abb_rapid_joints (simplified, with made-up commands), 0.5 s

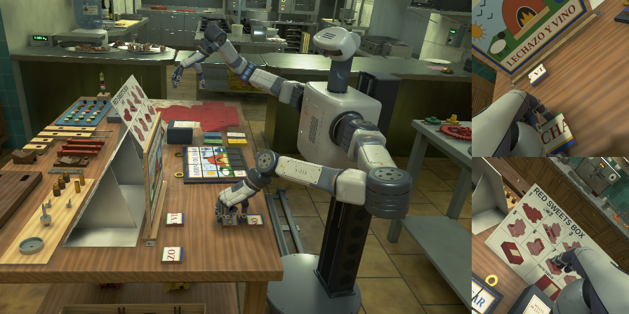R joints 97 62 -58 104 -102 98 -142, 534 -324 279, 0 0 -100, 100 0 0, 96, tips 15 -12 123, 21 106 124, 4 106 125, -13 107 122, -28 104 102. L joints 94 73 -103 130 54 -60 59, 480 259 18, 0 0 -100, -99 15 0, 34, tips 15 -13 124, 15 -80 125, 7 -44 74, -10 -40 66, -21 -39 60. Torso joints 602. Base. Camera 718 1161 667, -24 -87 -43, -97 23 6
T_ROB_R: MoveAbsJ [97.1,61.9,-58.5,104.1,-102.1,97.6,-142.5], v10, fine, tool0;
T_ROB_R: g_MoveTo 96.0;
T_ROB_R: Set_thumb [14.9,-12.0,123.1];
T_ROB_R: Set_index [21.1,105.6,124.2];
T_ROB_R: Set_middle [3.9,106.3,125.3];
T_ROB_R: Set_ring [-12.5,106.7,121.6];
T_ROB_R: Set_little [-28.1,104.4,102.2];
T_ROB_L: MoveAbsJ [94.1,72.8,-102.8,129.7,53.7,-60.0,59.2], v10, fine, tool0;
T_ROB_L: g_MoveTo 34.1;
T_ROB_L: Set_thumb [14.7,-12.9,124.3];
T_ROB_L: Set_index [15.2,-80.3,125.5];
T_ROB_L: Set_middle [6.5,-43.7,74.3];
T_ROB_L: Set_ring [-9.8,-40.0,66.1];
T_ROB_L: Set_little [-21.5,-39.2,59.6];
Set_torso [602.3];
Set_base [0.0,0.0,0.0];

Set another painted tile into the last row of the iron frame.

T_ROB_R: MoveAbsJ [97.2,61.9,-58.5,104.0,-102.1,97.7,-142.5], v10, fine, tool0;
T_ROB_L: MoveAbsJ [96.4,72.7,-102.7,130.2,55.9,-61.3,58.8], v20, fine, tool0;
T_ROB_L: g_MoveTo 16.0;
T_ROB_L: Set_thumb [16.9,-42.5,118.3];
T_ROB_L: Set_index [18.0,-50.5,118.7];
T_ROB_L: Set_middle [6.5,-43.8,69.1];
T_ROB_L: Set_ring [-9.8,-39.9,61.3];
T_ROB_L: Set_little [-19.9,-39.2,55.1];
Set_base [0.0,0.2,0.0];
